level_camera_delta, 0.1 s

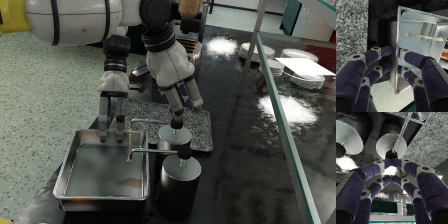R 103 450 744, 40 91 14, -33 0 94, 0, tips 29 -13 234, 29 10 234, -29 11 234, -29 -11 234. L -137 634 818, 5 81 -58, 7 -59 -81, 1, tips 29 13 233, 29 -13 233, -29 -13 233, -29 13 233. Camera 1606, 6 53 85, 99 -11 0

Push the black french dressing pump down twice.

R500515500500500500500t500516493i500476489m500476489r500524489 L500498500497500500499t500481491i500524490m500527487r500473487
